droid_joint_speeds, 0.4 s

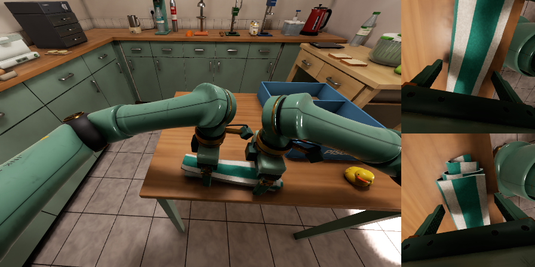R joints 89 39 -69 128 134 -134 50, 430 -143 35, 0 0 -100, -100 9 0, 100. L joints 94 11 -75 107 129 -131 45, 444 -10 40, -1 -2 -100, -99 11 1, 99. Torso joints 164. Base. Head 3 46. Camera 231 4 396, 70 4 -72, 5 -100 0

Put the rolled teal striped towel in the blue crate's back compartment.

[-0.12, 0.00, 0.00, -0.01, -0.14, 0.02, -0.06, 0.12, -0.09, 0.00, -0.02, 0.00, -0.12, 0.03, -0.04, 0.12, 0.000, 0.000, 0.000, 0.000, 0.00, 0.00]
